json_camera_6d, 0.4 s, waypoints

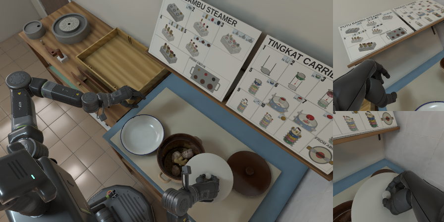R 163 260 903, 15 -16 98, 98 15 -13, 7, tips 14 33 123, 17 64 125, 7 45 63, -10 43 56, -22 41 51. L -126 -42 1075, 66 28 70, -65 68 34, 25, tips 15 -19 124, 15 -74 125, 7 -44 75, -10 -40 66, -21 -39 59. Base. Camera 1140, -4 -48 -87
{"right": {"position": [0.163, 0.260, 0.903], "rotation": [0.128, -0.976, -0.177, 0.980, 0.151, -0.128], "gripper": 0.007, "thumb": [0.014, 0.033, 0.123], "index": [0.017, 0.064, 0.125], "middle": [0.007, 0.045, 0.063], "ring": [-0.010, 0.043, 0.056], "little": [-0.022, 0.041, 0.051]}, "left": {"position": [-0.126, -0.042, 1.075], "rotation": [0.380, 0.680, -0.627, -0.652, 0.678, 0.340], "gripper": 0.025, "thumb": [0.015, -0.019, 0.124], "index": [0.015, -0.074, 0.125], "middle": [0.007, -0.044, 0.075], "ring": [-0.010, -0.040, 0.066], "little": [-0.021, -0.039, 0.059]}, "base": [0.000, 0.000, 0.000]}

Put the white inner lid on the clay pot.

{"right": {"position": [0.096, 0.202, 0.948], "rotation": [-0.025, -0.986, -0.165, 0.999, -0.021, -0.027], "gripper": 0.000, "thumb": [0.021, 0.063, 0.109], "index": [0.021, 0.032, 0.109], "middle": [0.007, 0.045, 0.063], "ring": [-0.010, 0.043, 0.056], "little": [-0.021, 0.041, 0.051]}, "left": {"position": [-0.127, -0.043, 1.075], "rotation": [0.380, 0.680, -0.627, -0.651, 0.678, 0.341], "gripper": 0.025, "thumb": [0.015, -0.019, 0.124], "index": [0.015, -0.074, 0.125], "middle": [0.007, -0.044, 0.075], "ring": [-0.010, -0.040, 0.066], "little": [-0.021, -0.039, 0.059]}, "base": [0.000, 0.000, 0.000]}
